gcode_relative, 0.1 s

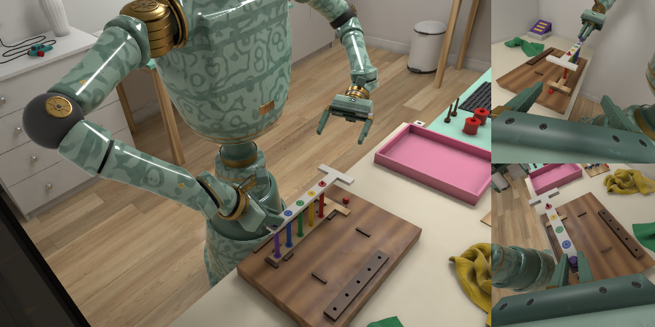R 374 -228 945, 19 68 -71, 96 -27 0, 16. L 302 129 945, 22 -89 -39, -97 -24 0, 110. Base. Camera 799 -661 1588, -59 51 -62, 70 71 -9

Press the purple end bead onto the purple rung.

T1 G91 G1 X-0.3 Y-0.4 Z-4.1 A0.0 B0.0 C0.0 S0.0
